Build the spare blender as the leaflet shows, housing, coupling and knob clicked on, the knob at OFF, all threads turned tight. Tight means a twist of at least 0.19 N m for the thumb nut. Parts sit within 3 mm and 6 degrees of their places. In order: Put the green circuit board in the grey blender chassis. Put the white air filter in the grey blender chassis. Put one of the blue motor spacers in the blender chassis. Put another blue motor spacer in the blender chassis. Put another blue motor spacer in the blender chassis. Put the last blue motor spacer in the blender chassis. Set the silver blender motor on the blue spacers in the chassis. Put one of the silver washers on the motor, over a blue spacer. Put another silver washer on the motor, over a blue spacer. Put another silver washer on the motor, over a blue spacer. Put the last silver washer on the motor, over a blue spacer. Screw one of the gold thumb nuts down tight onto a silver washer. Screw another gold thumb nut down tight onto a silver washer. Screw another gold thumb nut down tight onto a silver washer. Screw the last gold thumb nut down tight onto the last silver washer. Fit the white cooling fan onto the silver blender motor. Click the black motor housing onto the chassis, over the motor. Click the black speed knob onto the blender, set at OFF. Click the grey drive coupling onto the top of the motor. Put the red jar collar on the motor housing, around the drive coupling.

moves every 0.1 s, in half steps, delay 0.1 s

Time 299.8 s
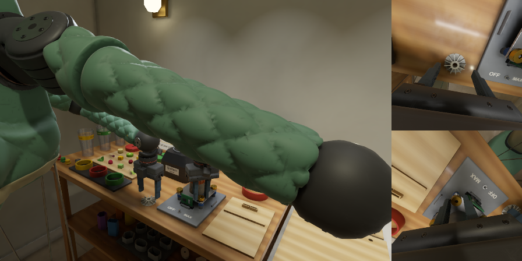C517 R508619430500600499410499456030e543534313 L459624442500600500584499446074e360551519

R496496497501382502500
R497496499500380500500
R497496499502380499500e522452531
R497496499500380500500
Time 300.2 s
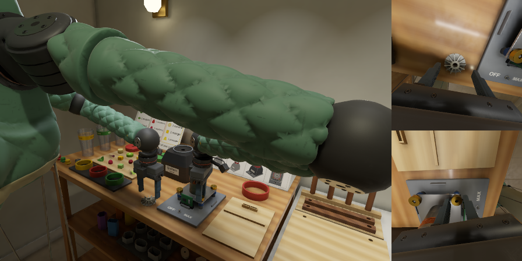C517 R508619430500600499475499403030e549523318 L459624442500600500584499446074e360551519

R498496496500384500500
R499496498500384500500
R496498497500386500500e511478517
R497496499500386500500
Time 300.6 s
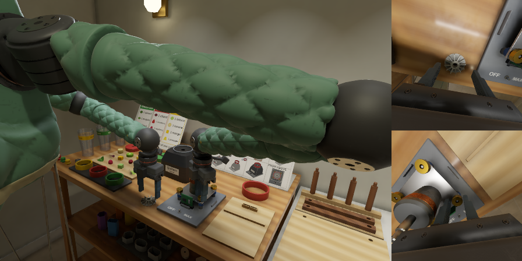C517 R508619430500600500556500417030e550518320 L459624442500600500584499446074e360551519

R497496499501384502500e509478518
R497496499500394500496
R496496497500412500500e498512501
R497496499500436500500e492532488
